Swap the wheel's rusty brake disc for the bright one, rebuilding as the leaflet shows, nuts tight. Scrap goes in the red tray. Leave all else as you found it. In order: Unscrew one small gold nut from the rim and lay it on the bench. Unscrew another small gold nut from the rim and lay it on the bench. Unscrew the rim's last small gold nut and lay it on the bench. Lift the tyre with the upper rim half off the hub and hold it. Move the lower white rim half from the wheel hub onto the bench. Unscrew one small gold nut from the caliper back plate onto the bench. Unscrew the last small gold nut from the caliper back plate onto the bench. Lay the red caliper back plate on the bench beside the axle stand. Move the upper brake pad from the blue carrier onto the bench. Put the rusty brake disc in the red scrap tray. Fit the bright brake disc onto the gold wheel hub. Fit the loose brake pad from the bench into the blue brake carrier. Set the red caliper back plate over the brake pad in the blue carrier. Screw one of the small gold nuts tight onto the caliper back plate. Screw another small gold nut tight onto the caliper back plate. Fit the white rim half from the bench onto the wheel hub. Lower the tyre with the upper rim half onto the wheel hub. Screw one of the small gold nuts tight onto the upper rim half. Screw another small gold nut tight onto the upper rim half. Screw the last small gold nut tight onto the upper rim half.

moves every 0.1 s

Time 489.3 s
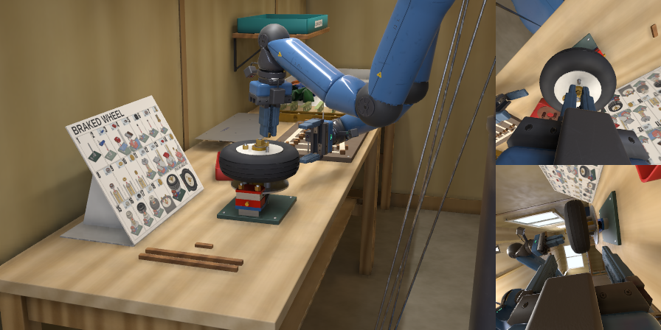C515 R536603675440500420500600500087e606560664 L511585627494600506409497458012e566555571

L500505499498500498500
L500511499497500497500
L499512499496500496500
L499510499497500497500
L499508500
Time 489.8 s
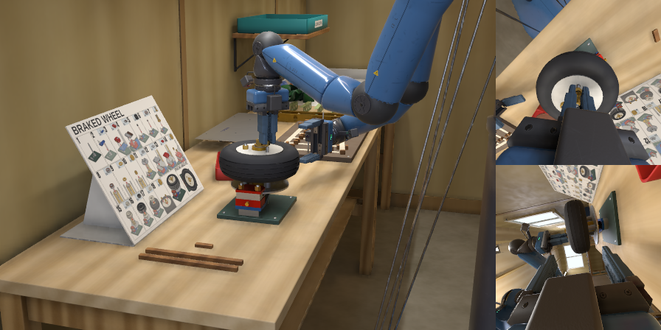C515 R536603675440500420500600500087e606560664 L510590627500600500409500458012e565554573

L500507500
L501507499
L501509499500504500500
L501509499499523499500
L500509499499544499500
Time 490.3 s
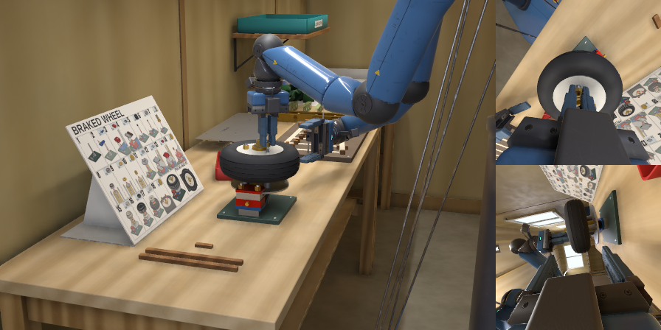C515 R537602675440500420500600500087e606560664 L510591627499600501402499480012e565554573

L500509499499553499500
L500508498499555500500
L500507498500556500500
L500504499500556500500
L500501499500555500500
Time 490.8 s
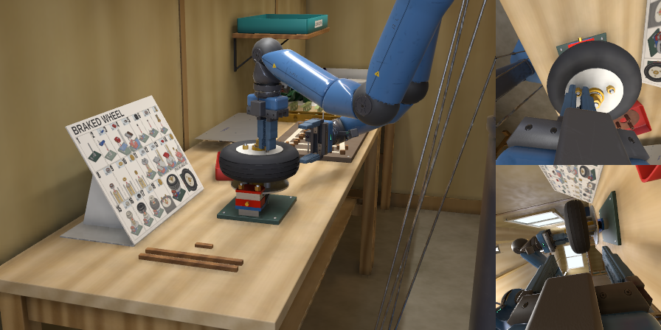C515 R536603675440500420500600500087e606560664 L510593627500600500433500575012e565555572

L500500500499555500500
L500499500499555501500
L500499500500555501500
L500499500500555500500
L500499500500555500500
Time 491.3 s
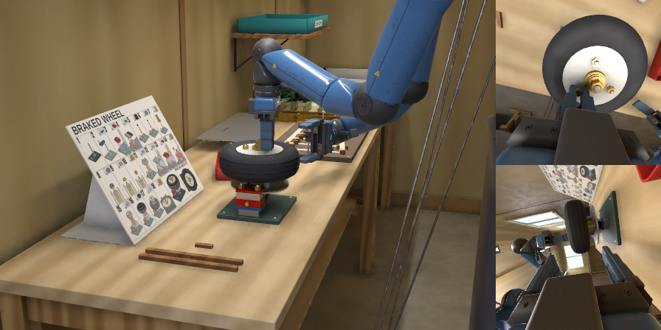C515 R536603675440500420500600500087e606560664 L510593627500600500531500595012e565554572

L500499500500555500500
L500499500500555500500
L500499500500554500500
L500499500500555500500
L500499500500555500500
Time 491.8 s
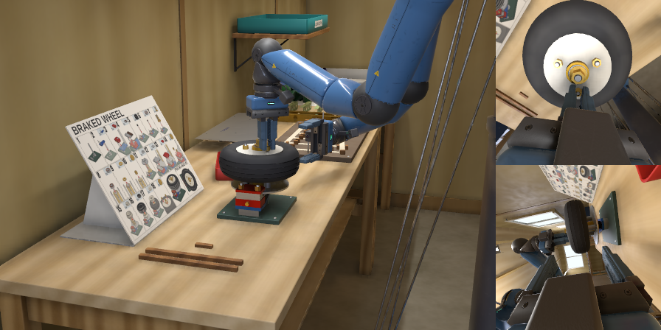C515 R536603675440500420500600500087e606560664 L510594627500600500598500522012e565554572

L500499500500555500500
L500499500500555500500
L501500500500555500500
L502500500500555500500
L502500501500556500500
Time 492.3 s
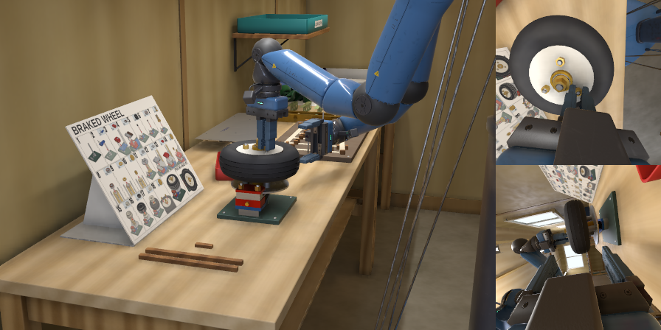C515 R536603675440500420500600500087e606560664 L510593627499600500568500427012e565554572

L501500500500555499500
L501500500500555499500
L502500500500555500500
L502500500500551500500
L502500500500532499500
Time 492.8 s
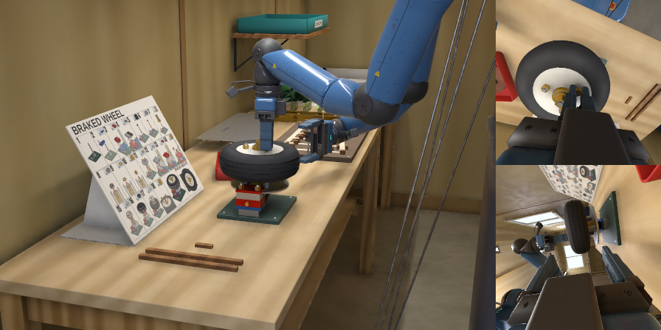C515 R536603675440500420500600500087e606560664 L510594627499600501479500402012e565555572

L502500500500512499500
hold
hold
L502500501499500499510
L502500501499500499507
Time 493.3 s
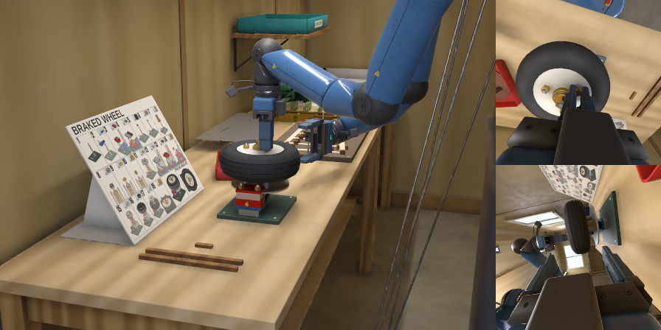C515 R536603675440500420500600500087e606560664 L510594627499600500475500403012e565554572

hold
hold
L503500503501501499500
hold
L503498503
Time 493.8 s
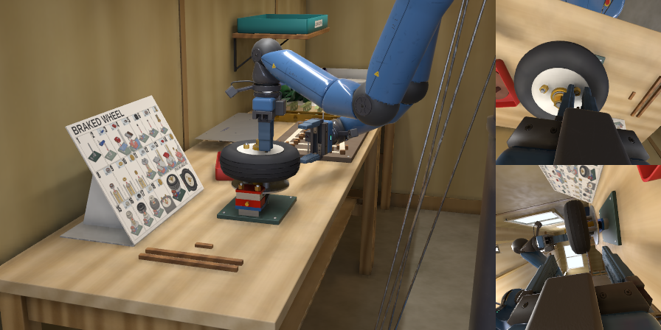C515 R536603674440500420500600500087e606560664 L509594626499600500475499403018e565554572

L503490503
L503481503501497499500
R502499500 L502481504501479500500
L502493501500458500500
L501499499500449500500
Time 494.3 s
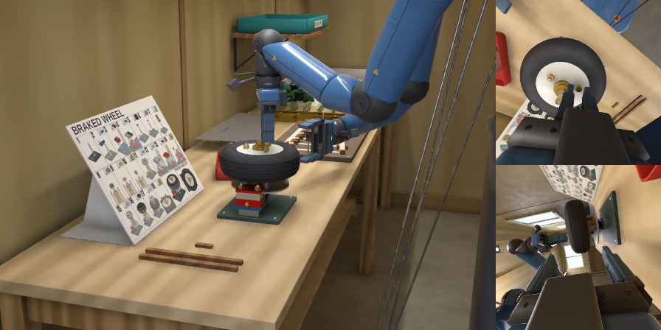C515 R537603675440500420500600500087e606560664 L511588627500600499517500401019e564554573

L499500499501447500500
L499501499501447500500
L500500500500447500500
L500499500500447500500
L501499500500447500500
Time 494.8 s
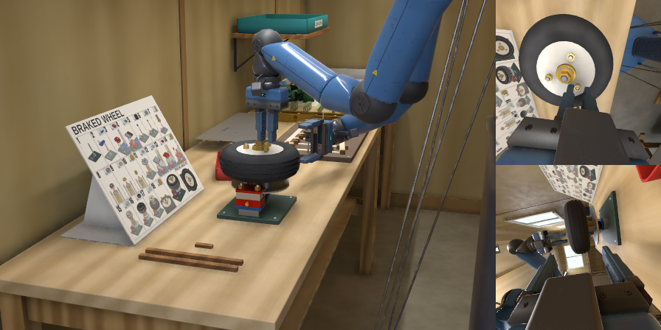C515 R536603675440500420500600500087e606560664 L510588627500600500592500461019e564554573

L501500500500447500500
L500500500500447500500
L500500500500447500500
L500500500500447500500
L500500500500447500500
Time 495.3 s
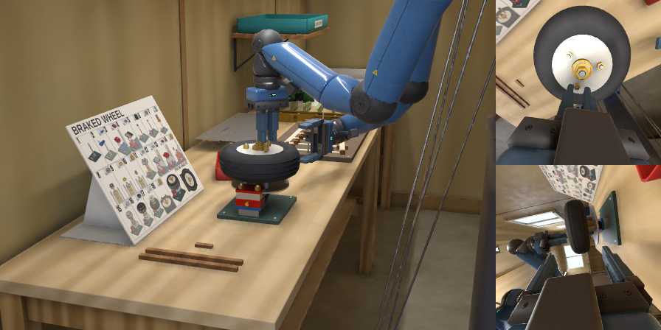C515 R536603675440500420500600500087e606560664 L510588627500600500582500557019e564554573

L500500500501447500500
L500499500501447500500
L500499500500447500500
L500500500500447500500
L500500500500447500500
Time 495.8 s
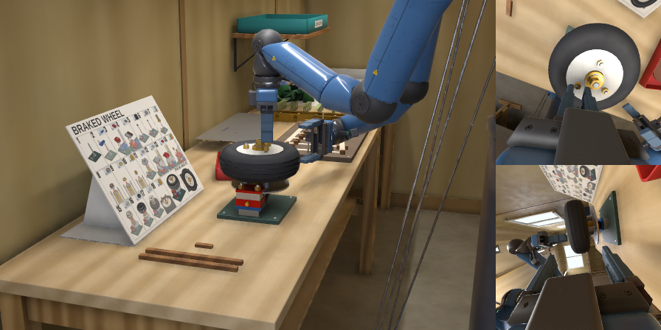C515 R536603675440500420500600500087e606560664 L510588627500600500495500600019e564554573

L500500499500446500500
L500500500500446500500
L501500500500447500500
L501499500501447500500
L500499500501447500500
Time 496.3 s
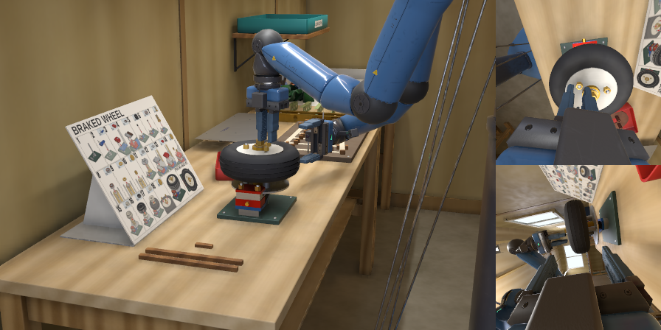C515 R536603675440500420500600500087e606560664 L510588627500600500413500549019e564554573

L500500500500447500500
L500500500500447500500
L500501500500451500500
L500508500500469500500
L500515499
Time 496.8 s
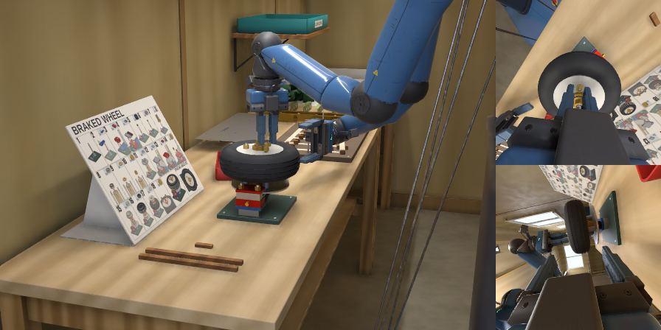C515 R536603675440500420500600500087e606560664 L510591627500600500403500474019e564554573

L500512499
L500506500500500500500
hold
hold
L500499500500500500481
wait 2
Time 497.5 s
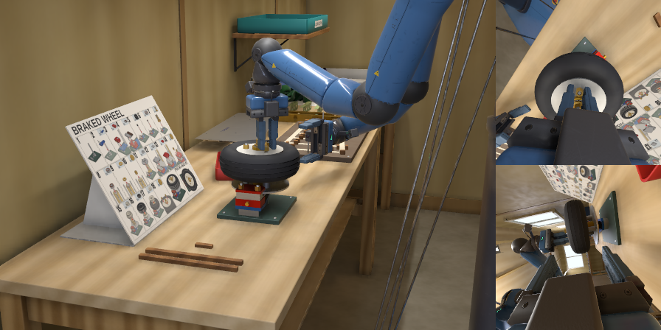C515 R536603675440500420500600500087e606560664 L510593627500600500404500473019e565554572

hold
hold
hold
L501500500500504500500
L501500500500523500500
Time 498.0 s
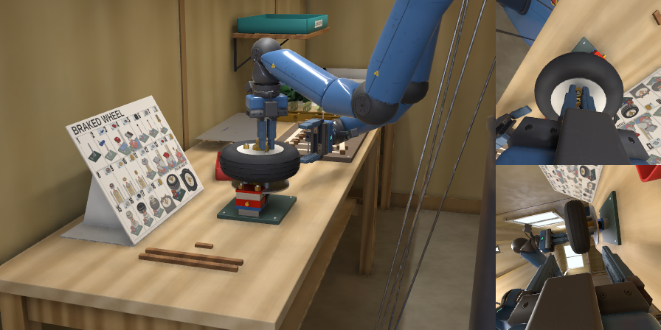C515 R536603675440500420500600500087e606560664 L510593627500600500402500480012e565554572

L501500500500542500500
L501500500500551500500
L501500500500553500500
L501500500500553500500
L501500500500553500500
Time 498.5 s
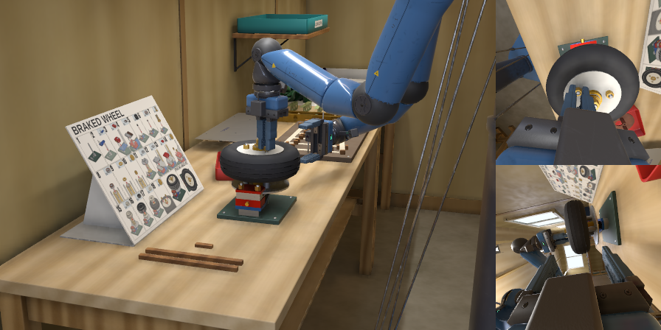C515 R536603675440500420500600500087e606560664 L510593627500600500428500569012e565554572

L501500500500553500500
L501500500501553500500
L501500501501553500500
L500500501500554500500
L500500501500554500500
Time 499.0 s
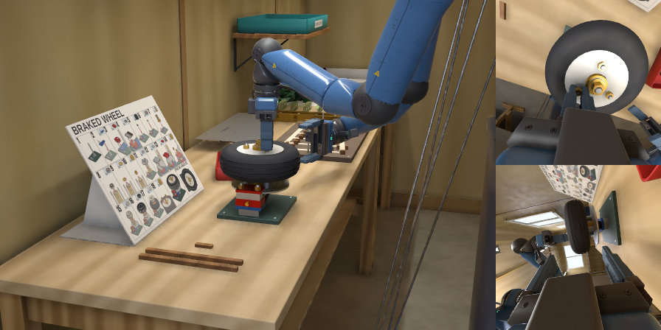C515 R536603674440500420500600500087e606560664 L510593627500600500521500598012e565554572

L501500501500553500500
L501500501500553500500
L501500501500553499500
L500500501500553499500
L501500500501553500500
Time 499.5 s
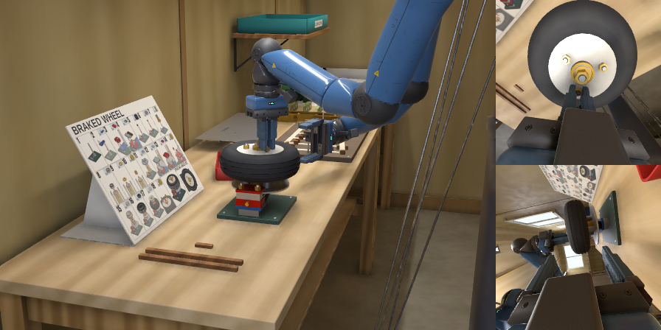C515 R536603674440500420500600500087e606560664 L510593627500600500594500535012e565554572

L501500501501553500500
L501499501500553500500
L501499501500553499500
L501499501500554499500
L500499501500553500500
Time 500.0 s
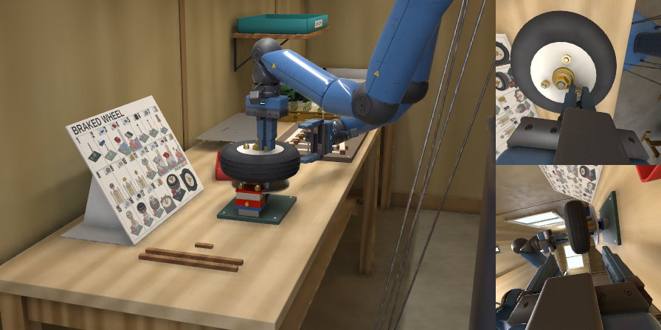C515 R536603675440500420500600500087e606560664 L510593627500600500580500439012e565554572

L500499500500553500500
L501499500500553500500
L501499500500553500500
L500499500500553500500
L500499500500550500500
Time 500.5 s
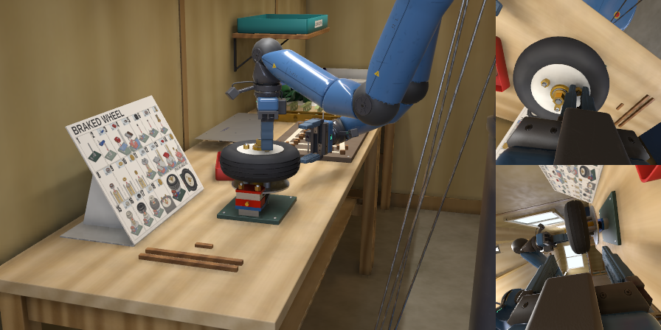C515 R536603675440500420500600500087e606560664 L510593627500600500493500400012e565554572

L501499500500531500500
L501499500500511500500
hold
hold
L501499500500500499510
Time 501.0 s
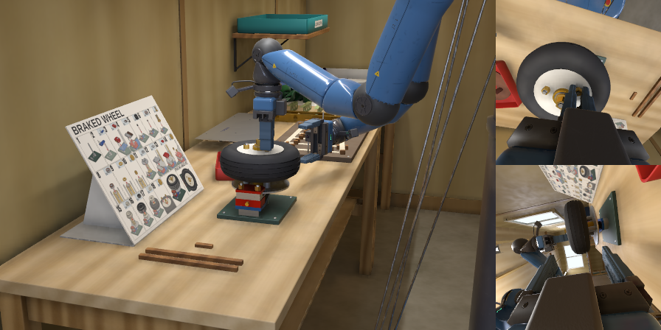C515 R536603675440500420500600500087e606560664 L510593627499600500474500403012e565554572

L501499500500500499506
hold
hold
L501499501500500500500
hold
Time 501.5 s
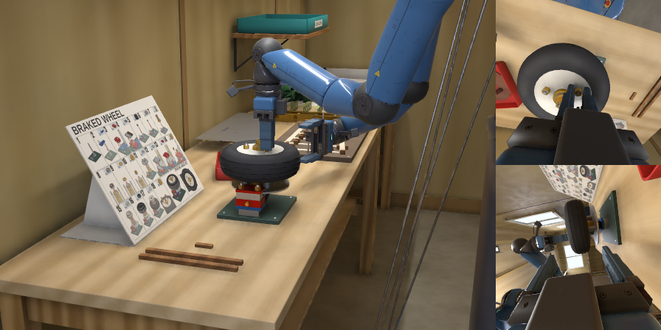C515 R536603674440500420500600500087e606560664 L510593627500600500474500403018e565554572

L500499501
L500491500
L499483500500496500500
L499486499500478500500
L500495499500458500500
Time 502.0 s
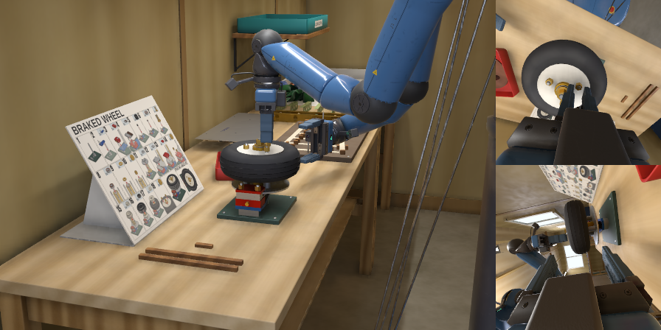C515 R536603675440500420500600500087e606560664 L510588627500600500497500400018e564554573

L501500500500449500500
L501500500500447500500
L500500500500447500500
L500500500500447500500
L500500500500447500500
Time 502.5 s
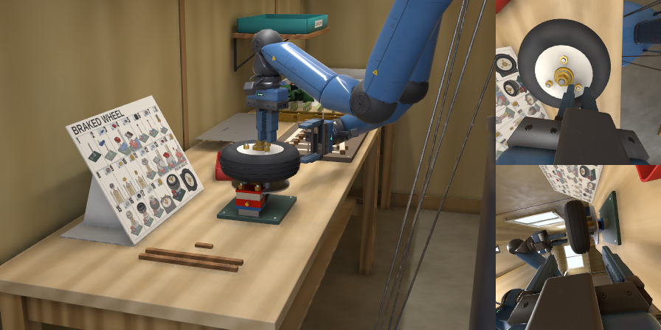C515 R536603675440500420500600500087e606560664 L510588627500600500583500444018e564554573

L500500500500446500500
L500500500500446500500
L500499500500447500500
L500499500500447500500
L500500500500447500500
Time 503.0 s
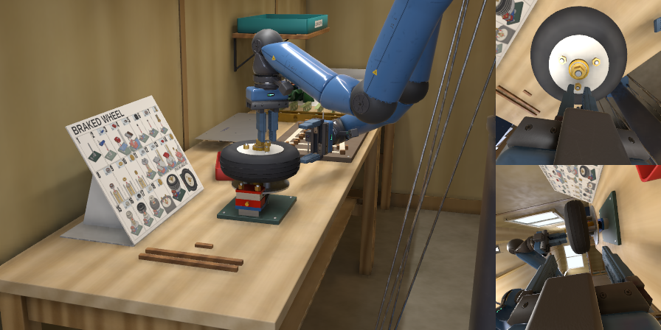C515 R536603675440500420500600500087e606560664 L510588627500600500592500540018e564554573

L500500499500447500500
L500500499500447500500
L501500500500447500500
L501500500500447500500
L500499500500447500500
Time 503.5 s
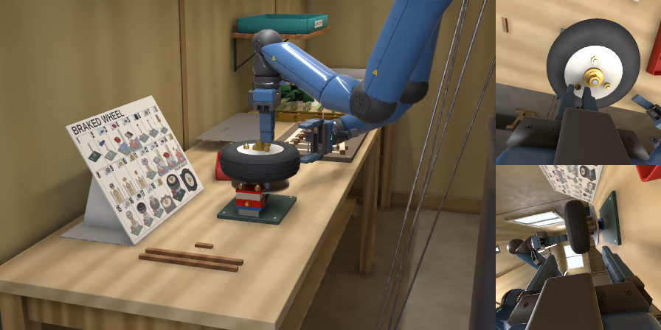C515 R536603675440500420500600500087e606560664 L510588627500600500515500599018e564554573

L500499500500447500500
L500500500500447500500
L500500500500447500500
L500500500500447501500
L500500500500447501500
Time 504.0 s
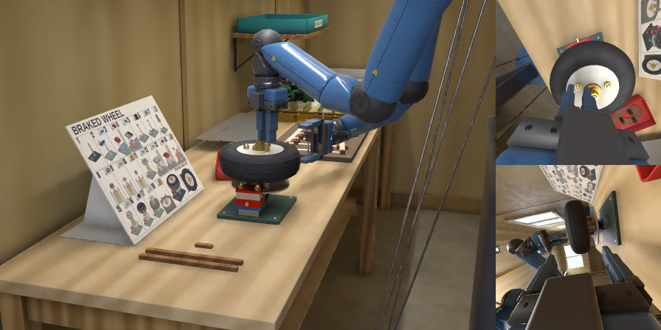C515 R536603675440500420500600500087e606560664 L510588627500600500425500566018e564554573

L500500500501447500500
L500499500501447500500
L500499499500447500500
L501501500500450500500
L501509500500469500500
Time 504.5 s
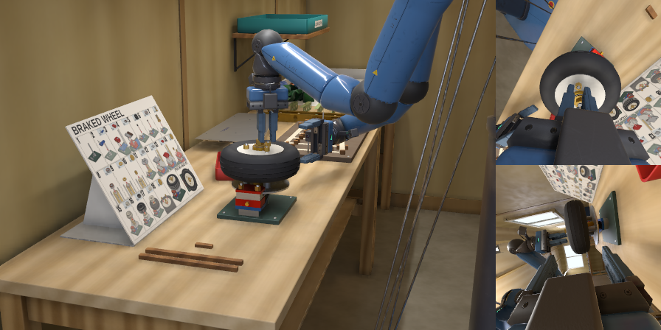C515 R536603675440500420500600500087e606560664 L510589627500600500403500477018e564554573

L500515500500489500500
L500512500
L500506500
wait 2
L500499500500500500482
hold
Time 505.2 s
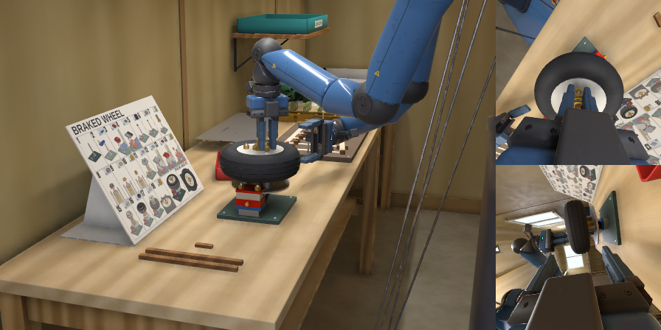C515 R536603675440500420500600500087e606560664 L510593627500600500404500473018e565554572

hold
hold
hold
hold
L501500500500504500500
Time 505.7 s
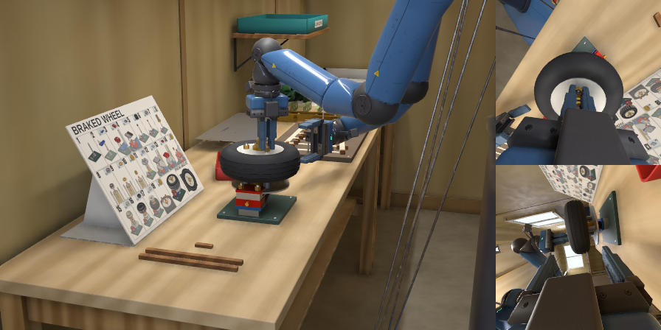C515 R536603675440500420500600500087e606560664 L510593627500600500403500474012e565554572

L501500500500523500500
L501500500500542500500
L501500500500551500500
L500500500500553500500
L500500500500553500500
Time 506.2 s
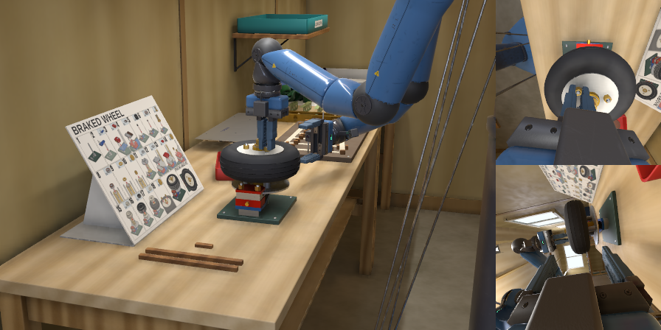C515 R536603675440500420500600500087e606560664 L510593627500600500416500554012e565554572

L500500500500553500500
L500500500500554500500
L500500500500553500500
L500500500500553500500
L500500500500553500500
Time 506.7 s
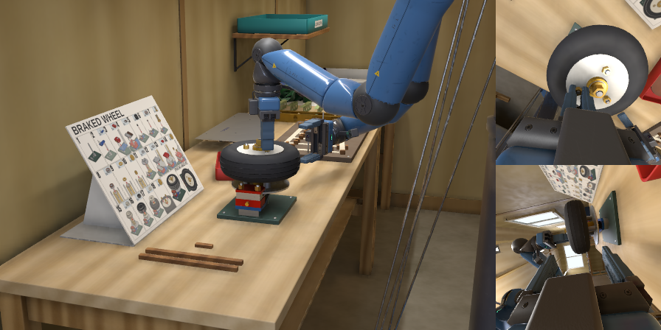C515 R536603675440500420500600500087e606560664 L510593627500600500500500600012e565554572

L500500500500553500500
L500500501500553500500
L500500501500553500500
L500500501500554500500
L500499501500553500500
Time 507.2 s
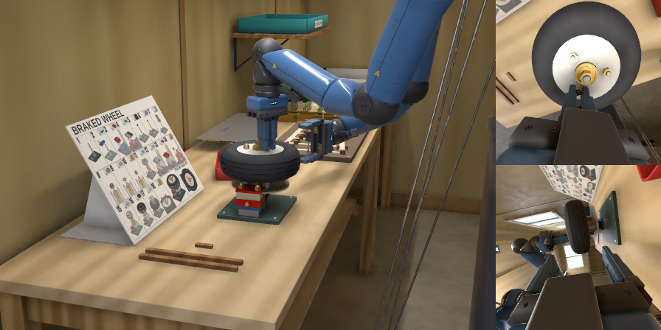C515 R536603674440500420500600500087e606560664 L510593627500600500585500553012e565554572

L500499501500553500500
L500499501500553500500
L500499501500553500500
L500499501501553500500
L500499501501554500500
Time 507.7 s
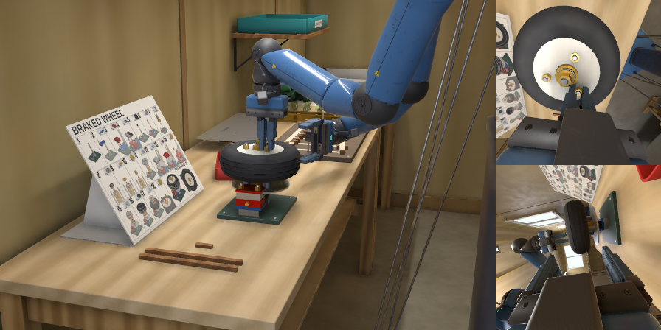C515 R536603675440500420500600500087e606560664 L510593627500600500590500457012e565554572

L501499501500554500500
L501499501500553500500
L501499501500553500500
L501499500500553500500
L501499500500553500500
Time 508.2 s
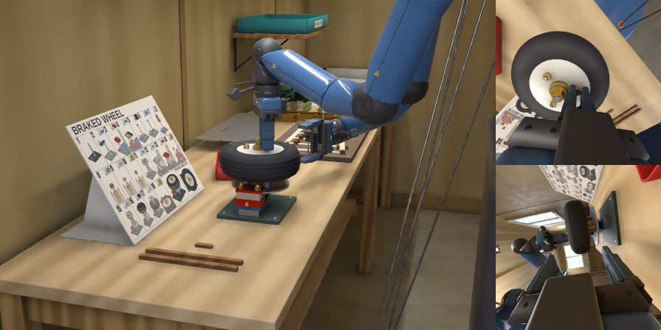C515 R536603675440500420500600500087e606560664 L510593627499600500512500401012e565554572

L501499500500550500500
L501499500500531499500
L502499501500511499500
L502499500500502500500
hold
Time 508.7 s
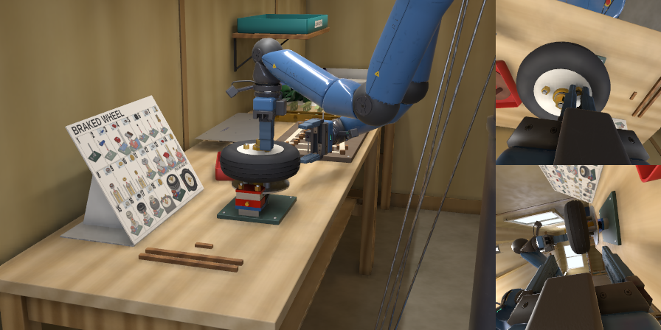C515 R536603675440500420500600500087e606560664 L510594627499600500474500403012e565554572

L501499500500500499510
L501499500500500499507
hold
hold
L500498503
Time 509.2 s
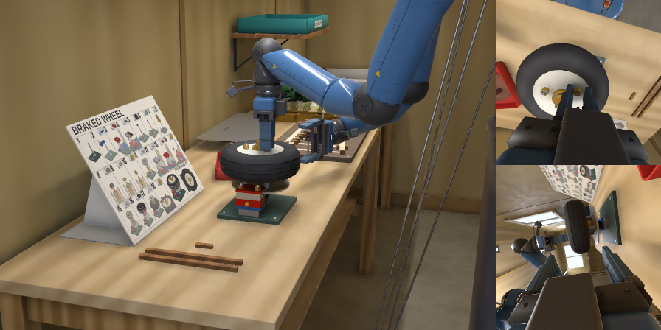C515 R536602674440500420500600500087e606560664 L510593626500600500474500403019e565554572

L500490502
L500483501500496500500
L499487500500477500500
L500496499500457500500
L500499499500449500500
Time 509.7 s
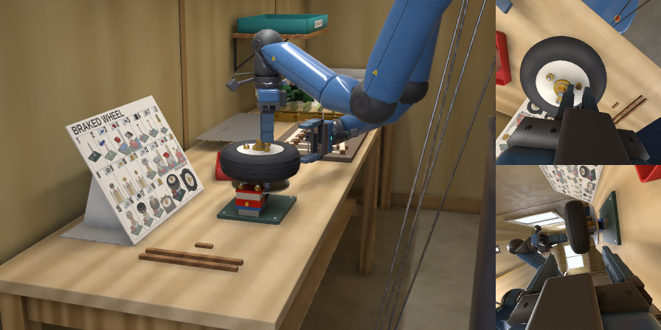C515 R536603675440500420500600500087e606560664 L510588627500600500517500401019e564554573

L501500500500447500500
L500500500500447500500
L500500500500447500500
L500500500500447500500
L500500500500447500500
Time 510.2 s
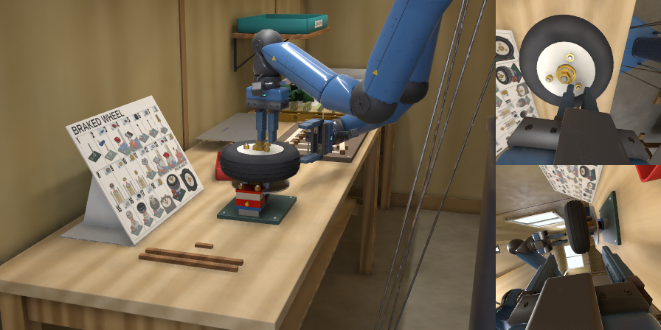C515 R536603675440500420500600500087e606560664 L510588627500600500592500461019e564554573

L500500499500447500500
L500499500500447500500
L500499500500447500500
L500500500500447500500
L501500500500446500500
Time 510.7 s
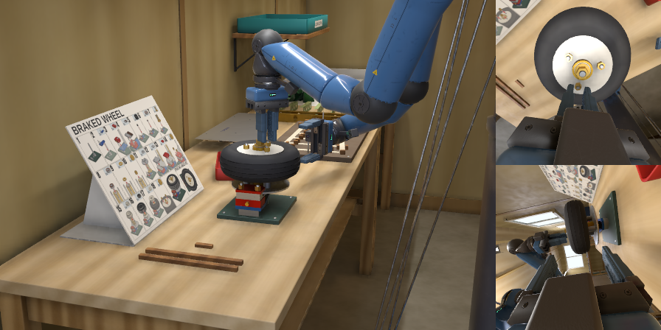C515 R536603675440500420500600500087e606560664 L510588627500600500582500557019e564554573

L501500500500446500500
L500500500501447500500
L500500499501447500500
L500499499500447500500
L500499500500447500500
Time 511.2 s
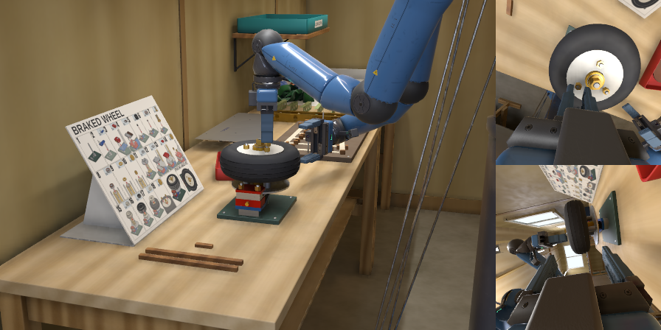C515 R536603675440500420500600500087e606560664 L510588627500600500495500600019e564554573

L500500501500447500500
L500500500500447500500
L500500500500447500500
L500500500500447500500
L500499500500447500500
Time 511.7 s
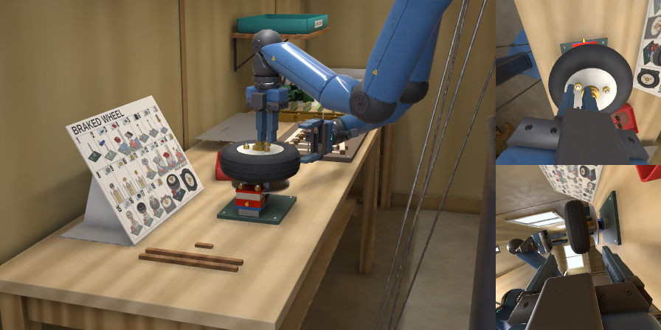C515 R536603675440500420500600500087e606560664 L510588627500600500413500549019e564554573

L500499500500447500500
L500500500501447500500
L500501500500450500500
L501508499500469500500
L501515500
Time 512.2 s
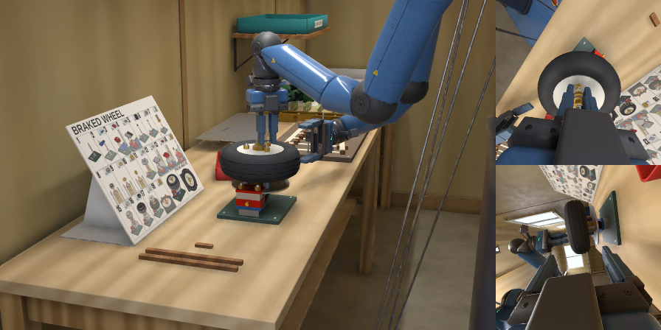C515 R536603675440500420500600500087e606560664 L510591627500600500403500474019e564554573

L500513500
L500505500500500500500
L500501500
hold
L500500500500500500481
hold
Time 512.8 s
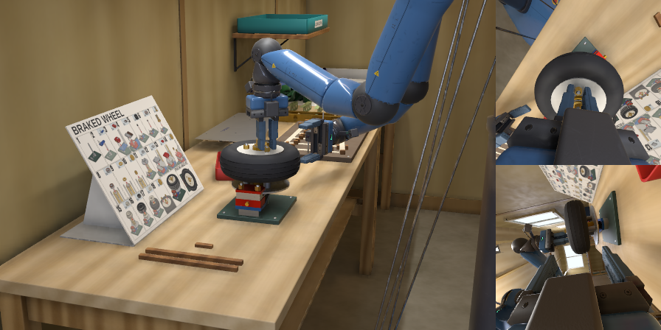C515 R536603675440500420500600500087e606560664 L510593627500600500404500474019e565554572

hold
hold
L501500500500504500500
L501500500500523500500
L501500500500542500500
